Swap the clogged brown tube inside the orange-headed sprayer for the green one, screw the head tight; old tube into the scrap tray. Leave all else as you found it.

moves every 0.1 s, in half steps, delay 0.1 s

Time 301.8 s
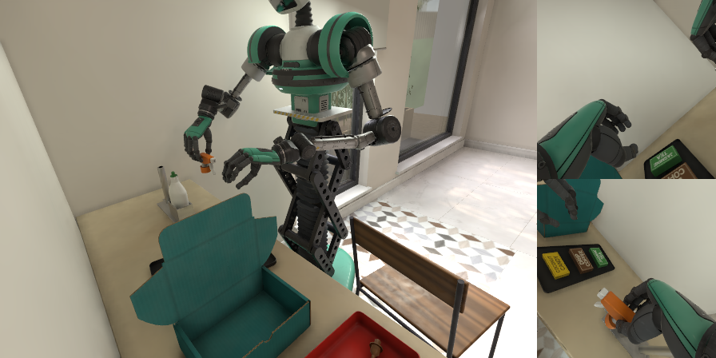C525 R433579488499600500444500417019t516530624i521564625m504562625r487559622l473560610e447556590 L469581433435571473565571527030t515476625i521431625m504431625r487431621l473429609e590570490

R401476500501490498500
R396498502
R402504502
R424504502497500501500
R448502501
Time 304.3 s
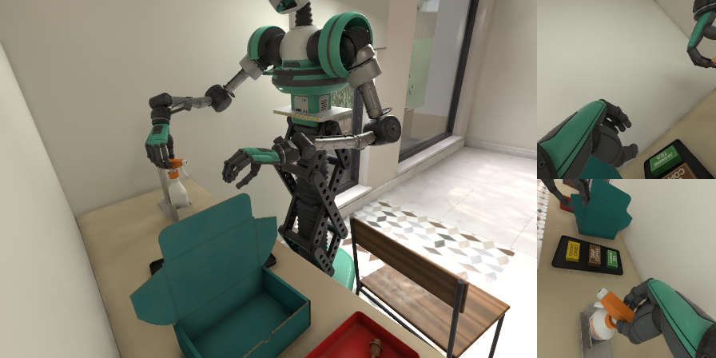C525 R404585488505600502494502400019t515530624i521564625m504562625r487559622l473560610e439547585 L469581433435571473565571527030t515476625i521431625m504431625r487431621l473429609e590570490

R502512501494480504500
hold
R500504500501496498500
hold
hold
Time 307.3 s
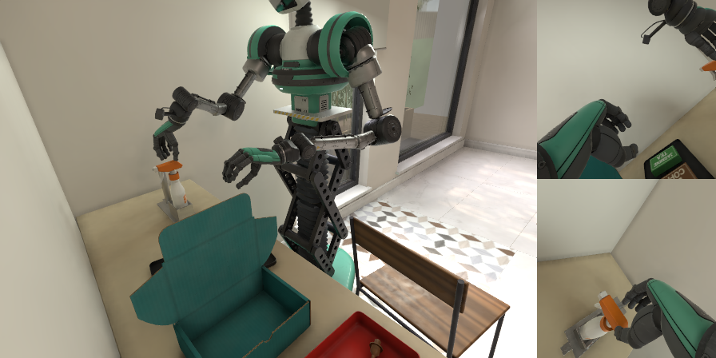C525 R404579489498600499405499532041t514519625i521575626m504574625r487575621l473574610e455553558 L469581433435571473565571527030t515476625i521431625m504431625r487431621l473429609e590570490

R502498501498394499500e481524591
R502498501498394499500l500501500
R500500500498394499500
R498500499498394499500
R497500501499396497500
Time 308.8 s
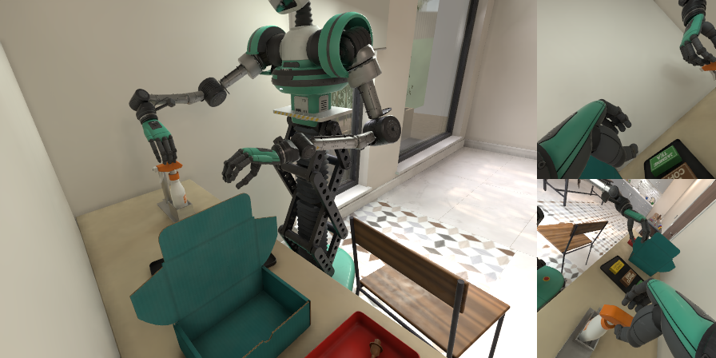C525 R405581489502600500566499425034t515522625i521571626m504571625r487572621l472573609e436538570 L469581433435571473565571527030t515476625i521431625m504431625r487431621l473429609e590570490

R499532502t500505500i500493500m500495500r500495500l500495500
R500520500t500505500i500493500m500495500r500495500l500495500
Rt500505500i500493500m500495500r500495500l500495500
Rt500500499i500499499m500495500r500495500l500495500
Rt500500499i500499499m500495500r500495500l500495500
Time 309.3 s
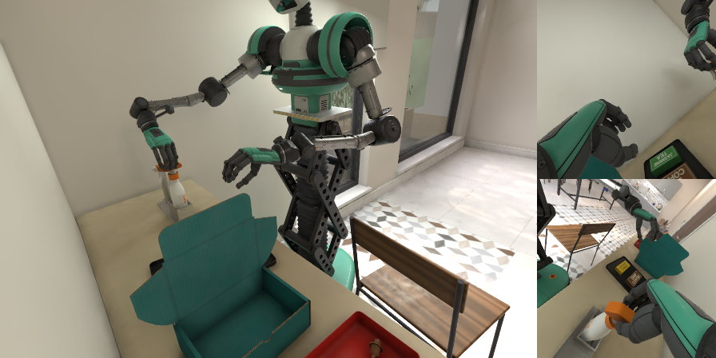C525 R405586489502600500569499428021t515527625i521563627m504564625r487564621l472566609e437538566 L469581433435571473565571527030t515476625i521431625m504431625r487431621l473429609e590570490

Rt500502499i500497499m499500500r500495500l500495500
R499500502500504500500t501512498i500492499m500499499r500494500l500495500
R499502502500530500500t502520495i500489497m500498498r500498499
R499502502502562501500t502525493i499487496m500495498r501497499
R501502503502592501500r501496499
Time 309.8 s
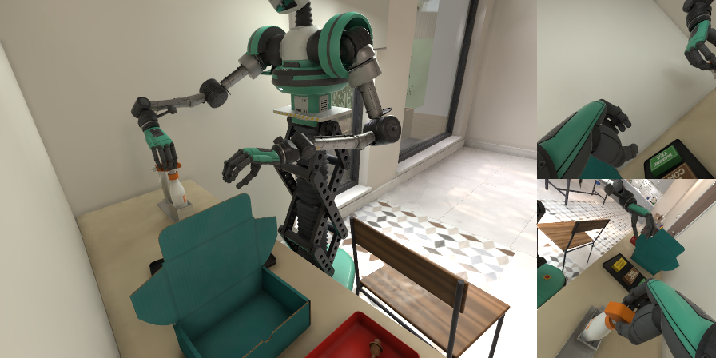C525 R405587489502600500560499420019t515527625i521561626m504562625r487560622l472559609e437540569 L469581433435571473565571527030t515476625i521431625m504431625r487431621l473429609e590570490

R501502503500612500500r501497499l501498500
R502504501500620500500r500496498
R502504501500622500500
R503504499500622500500
R500504500500622500500
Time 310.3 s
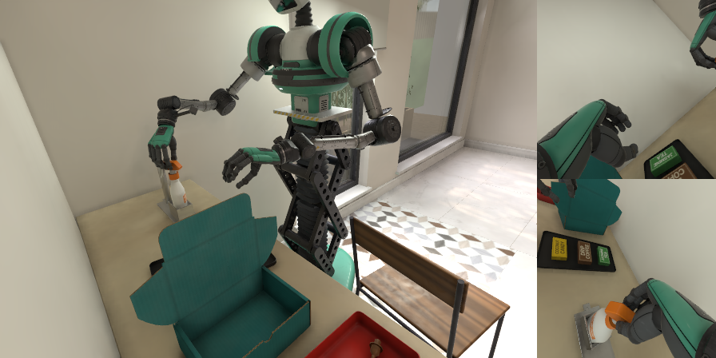C525 R405587489502600499468499405019t515528625i521562626m503562625r487560621l472559610e442552588 L469581433435571473565571527030t515476625i521431625m504431625r487431621l473429609e590570490

R500504500502622501500
R500502500501622503500
R501502498501622503500
R501504498502622501500e529496404
R501502498502624501500
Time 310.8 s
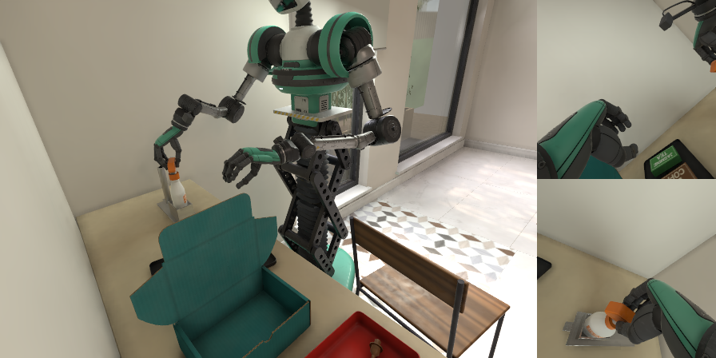C525 R405587489500600497402499479019t515528625i521562626m503562625r487560621l472559610e452560578 L469581433435571473565571527030t515476625i521431625m504431625r487431621l473429609e590570490

R498502499504622501500e523464389
R501502498504610501500
R503502499504592501500t501519495i500489497m501497499r501498499e506444414
R503500499502560501500t500507499i500496499m500499500r500499500l500499500
R499496502t500499500i500501500m500501500r500501500l500501500e488472480
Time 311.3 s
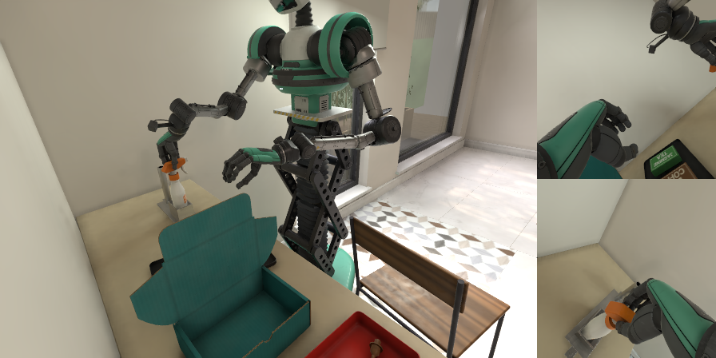C525 R405587489498600499424499564019t515528625i521562626m504562625r487560621l472559610e457551553 L469581433435571473565571527030t515476625i521431625m504431625r487431621l473429609e590571490

R500488500t500499500l500501500e486486497
R499476502t500499500i500502500m500502500r500502500l500502500e483490504
R501464498500486500500t500499500i500502500m500503500r500502500l500502500
R503460499500466500500t500496500i500506500m500505500r500506500l500506500
R503472499500438500500t500492499i500511499m500510500r500511500l501515500
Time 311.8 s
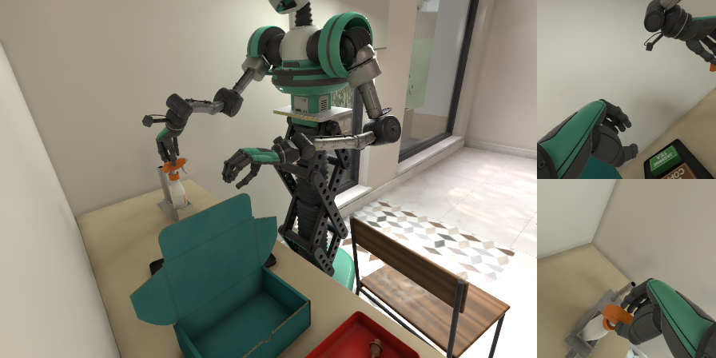C525 R405582489498600499423499564025t515525625i521565626m504565625r487563622l472562610e454547552 L469581433435571473565571527030t515476625i521431625m504431625r487431621l473429609e590570490

R499488502500412500500i500510499m500509500r500511500l500514500
R499500502501398498500t500496499r500508500l500510499
R499500502499394497500t500499500i500502500m500503500
R500500500498394499500
R500500500498394499500
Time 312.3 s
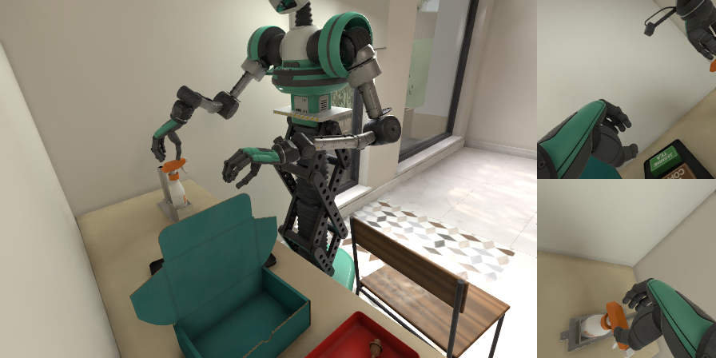C525 R405579489499600499400499491043t515518624i521576625m504575625r487576622l472577609e448553571 L469581433435571473565571527030t515476625i521431625m504431625r487431621l473429609e590570490

R500500500498394499500
R500498500496394499500
R499498502496394499500
R497498501497394497500
R496498499497394497500
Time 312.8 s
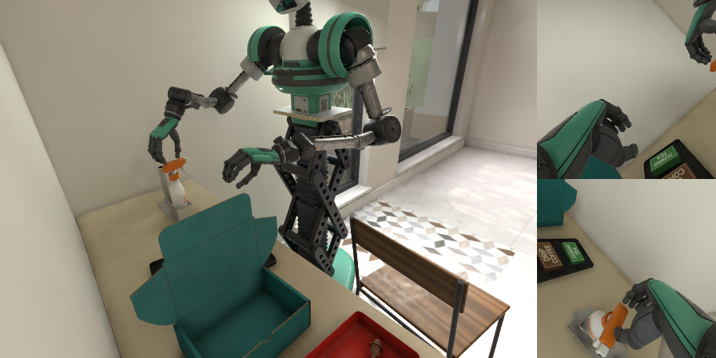C525 R405580489500600499448500415043t515518624i521576625m504576625r487576622l472578609e441551589 L469581433435571473565571527030t515476625i521431625m504431625r487431621l473429609e590570490

R496498499496394499500
R496498499496394499500
R499496497499394497500
R499496497499394497500
R499498497498396499500t500503500i500498500m500498500r500498500l500497500
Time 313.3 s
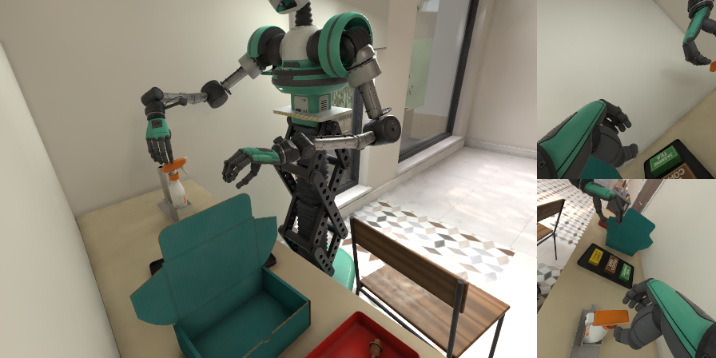C525 R405579489502600501536500407043t515518624i521576625m504576625r487576622l472578609e436542583 L469581433435571473565571527030t515476625i521431625m504431625r487431621l473429609e590570490

R501514498498422499500t500506500i500495500m500495500r500495500l500494500
R501530498498454499500t500506500i500495500r500495500l500494500
R499538502500482500500t500505500i500495500m500495500r500495500l500494500
R499534502t500504500i500495500m500495500r500495500l500495500
R499520502t500504500i500495500m500495500r500495500l500495500
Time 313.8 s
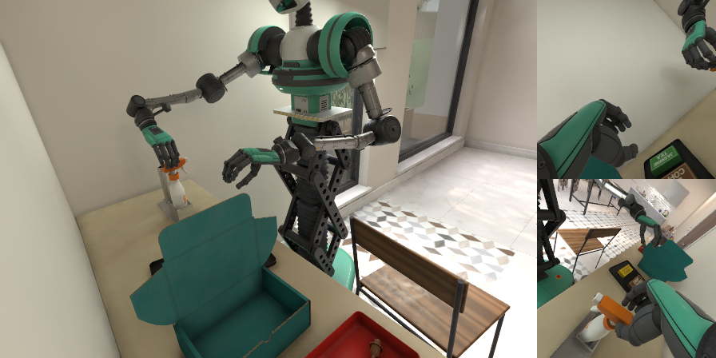C525 R405585488503600501575499434030t515525624i521569625m504569625r487570622l472570609e436534565 L469581433435571473565571527030t515476625i521431625m504431625r487431621l473429609e590570490

R500508500t500504500i500495500m500495500r500495500l500495500
Rt500505500i500495500m500495500r500495500l500495500
R500500500t500505500i500497500m500495500r500495500l500495500
Rt500503499m500499499r500494500
R499502502500516500500t501511497i500494498m501498499
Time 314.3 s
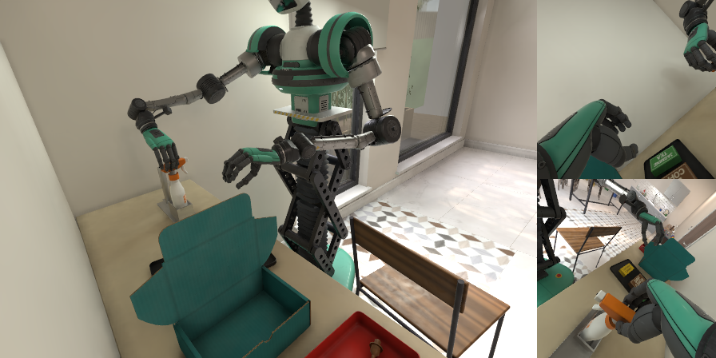C525 R405587489502600501575499434021t515528625i521564626m504563626r487562622l472562609e436534564 L469581433435571473565571527030t515476625i521431625m504431625r487431621l473429609e590570490

R499502502500552500500t502520494i500490497m501496498r501497499
R499502502502588501500t502523492i500489496m500495498r501496498
R501502503502608501500t502523492i499489496m500494498l500499500
R503502503500616500500i499488496r500496499l500498500
R504502501500618500500e524544574
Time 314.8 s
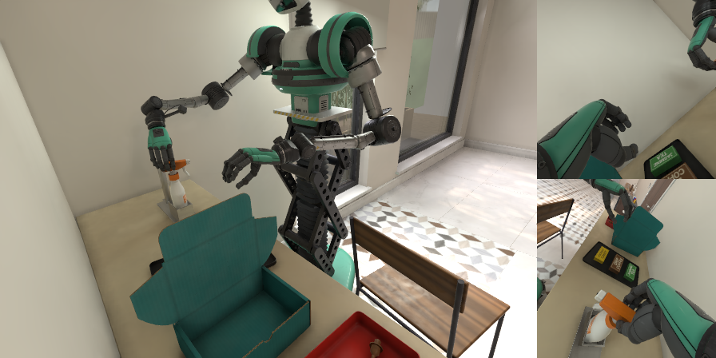C525 R405587489502600500524500403019t516529624i521563625m504563625r487562622l472560609e437544580 L469581433435571473565571527030t515476625i521431625m504431625r487431621l473429609e590570490

R504502500500618500500e535546542
R503502499500620500500
R503502499499622502500
R501502498501622503500
R501502496502622501500
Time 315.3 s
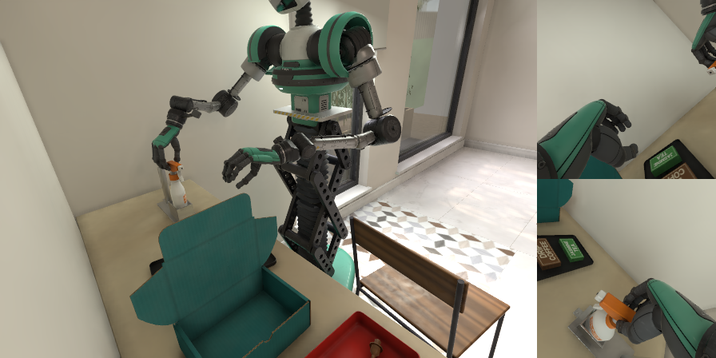C525 R405587489501600498430499429019t516529624i521563625m504563625r487562622l472559609e445554589 L469581433435571473565571527030t515476625i521431625m504431625r487431621l473429609e590570490

R500502496502622501500
R501502496502622501500e531498396
R501502498502622501500
R499500497502620501500
R501500496503612499500e525450389
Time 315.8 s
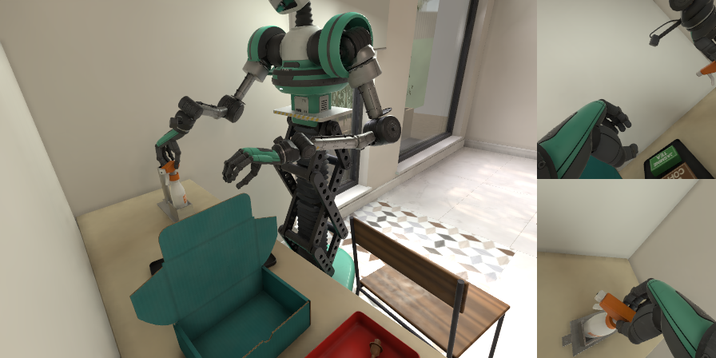C525 R405587489499600497403499525019t515529624i521563625m504563625r487562622l472559609e453557567 L469581433435571473565571527030t515476625i521431625m504431625r487431621l473429609e590571490

R501500496503590499500t501514496i500493498m500497499r501497499e506440414
R501498498502550501500t500502500i500499500m500499500r500499500
R500492500502518501500t500499500i500501500m500501500r500501500l500501500e491478486
R502482501t500499500i500502500m500502500r500502500l500502500e487488501
R499472502500494500500t501499500i500502500m500502500r500502500l500503500e484492509
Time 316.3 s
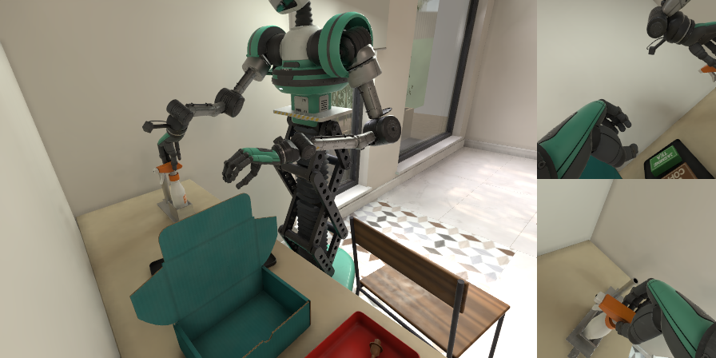C525 R405587488498600500427499569022t515527625i521564625m504564625r487563622l472560609e455547551 L469581433435571473565571527030t515476625i521431625m504431625r487431621l473429609e590570490

R499462502500478500500t501499500i500503500m500503500r500503500l500503500e483502521
R499464502500456500500t500494500i500507500m500507500r500510500l500509500e477512541
R502480501500428500500t500492500i500509500m500509500r500510499l499515500e473526569
R501496503498406499500m500507500r500508499l500512500
R501500503498396499500m500504500l501508500
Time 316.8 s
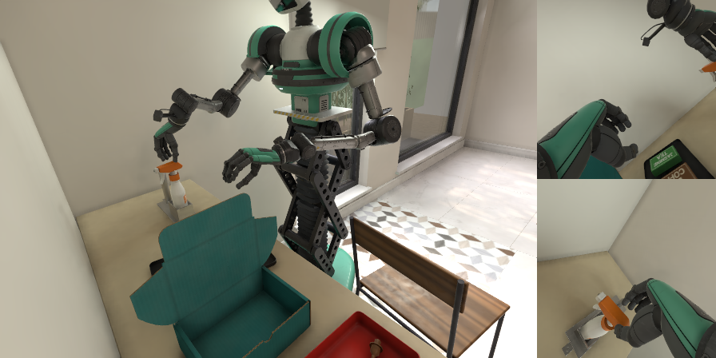C525 R405580488498600499407499538038t515520625i521573625m504573625r487573622l472573609e450549559 L469581433435571473565571527030t515476625i521431625m504431625r487431621l473429609e590570490

R499500502498394499500l501503500
R500500500500394500500
R500500500498394499500
R500498500498394499500
R498498499498394499500
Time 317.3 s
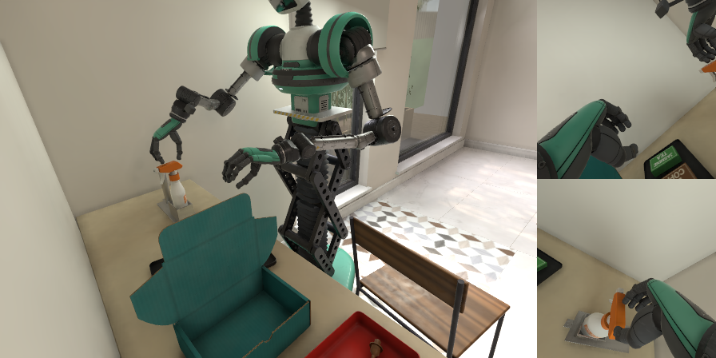C525 R405580488500600499414499449042t515518625i521575625m504575625r487576621l473578609e443552582 L469581433435571473565571527030t515476625i521431625m504431625r487431621l473429609e590570490

R498498499499394497500
R497498501497394497500
R496496500497396497500
R496498499496396499500
R497498497496394499500
